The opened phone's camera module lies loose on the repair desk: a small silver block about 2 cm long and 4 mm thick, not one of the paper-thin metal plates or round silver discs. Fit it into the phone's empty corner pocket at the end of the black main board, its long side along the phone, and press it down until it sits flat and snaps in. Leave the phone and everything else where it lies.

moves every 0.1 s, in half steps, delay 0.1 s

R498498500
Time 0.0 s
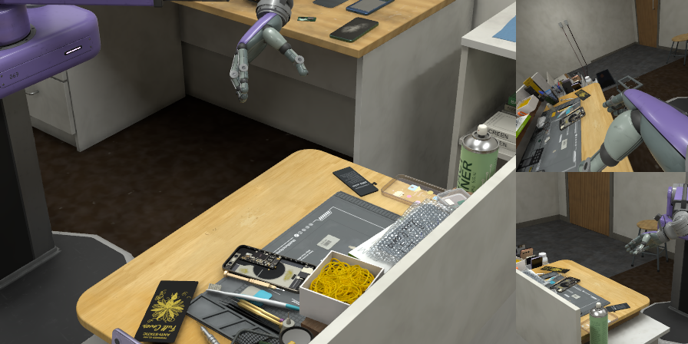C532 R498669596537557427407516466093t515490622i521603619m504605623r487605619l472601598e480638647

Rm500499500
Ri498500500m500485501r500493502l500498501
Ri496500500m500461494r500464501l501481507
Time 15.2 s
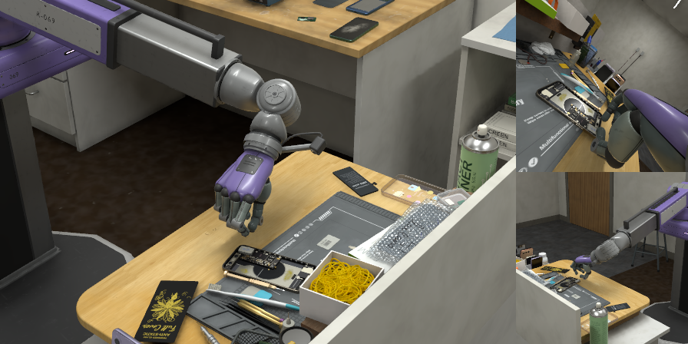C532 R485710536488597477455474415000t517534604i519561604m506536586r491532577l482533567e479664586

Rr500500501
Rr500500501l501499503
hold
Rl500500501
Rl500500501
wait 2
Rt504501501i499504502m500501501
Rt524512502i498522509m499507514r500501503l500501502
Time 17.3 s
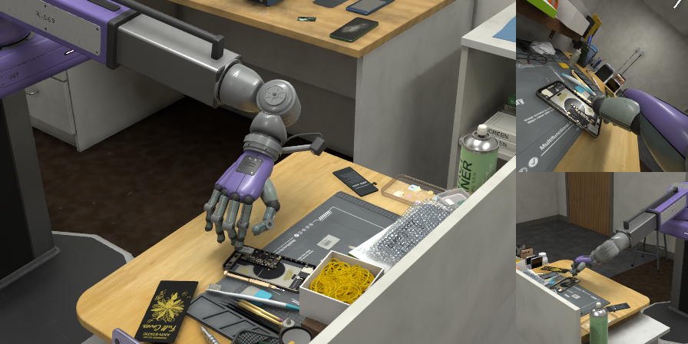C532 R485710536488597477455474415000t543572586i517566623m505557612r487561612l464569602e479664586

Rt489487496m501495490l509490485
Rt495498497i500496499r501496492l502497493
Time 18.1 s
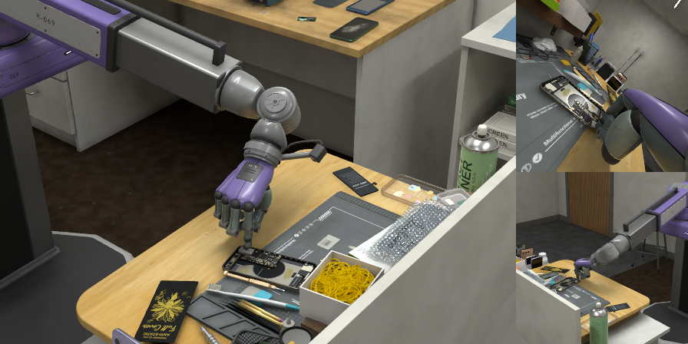C532 R485713536488596477455474415000t521545580i518550619m506537587r492531578l481532571e479667586

hold
hold
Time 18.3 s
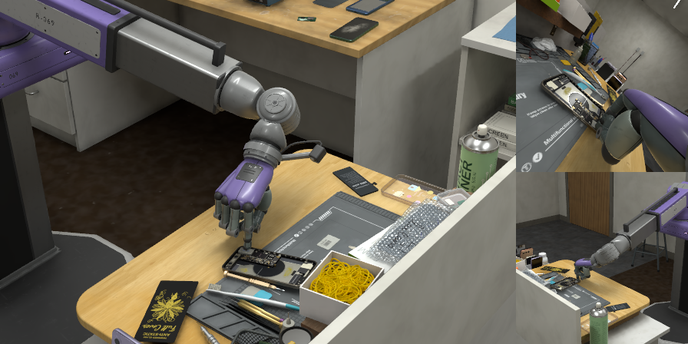C532 R485713536488596476455473415000t521545580i518550619m506537587r492531578l481532571e479667586

hold
R498514500
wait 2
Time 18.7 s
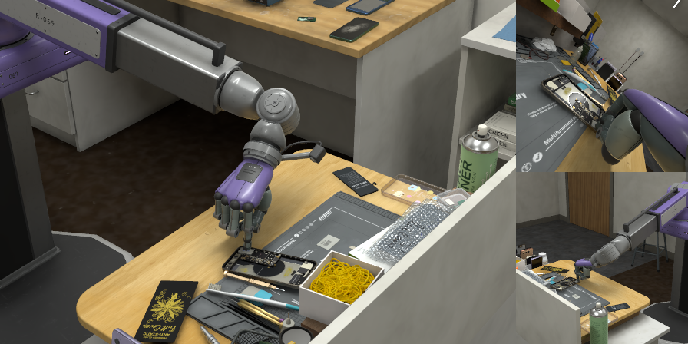C532 R485713536488596476455473415000t521545580i518550619m506537587r492531578l481532571e479668586

hold
hold
Ri499500500
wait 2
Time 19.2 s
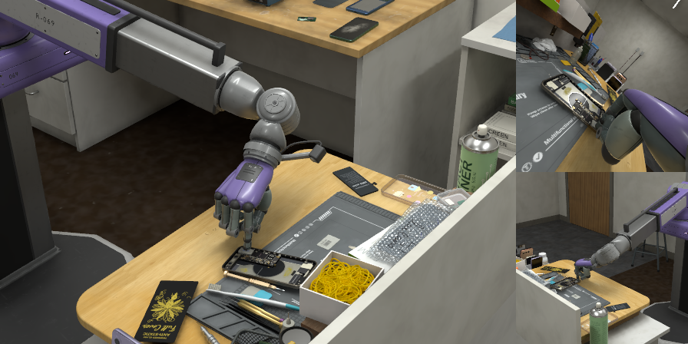C532 R485713536488596476455473415000t521545580i518550619m506537587r492531578l481532571e479668586

R498508500
R498502500
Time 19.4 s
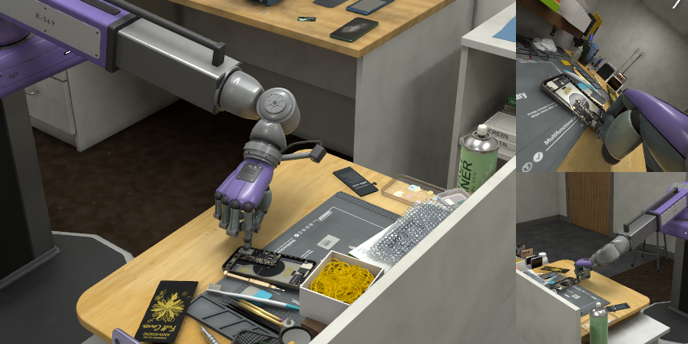C532 R485713536488596476455473415000t521545580i518550619m506537587r492531578l481532571e479668586

R498496500
R498490500i500499500
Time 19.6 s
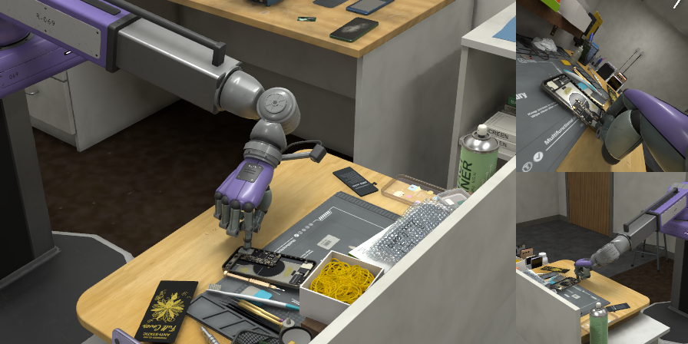C532 R485713536488596476455474415000t521545580i518550619m506537587r492531578l481532571e479667586

R498478500
R496466499
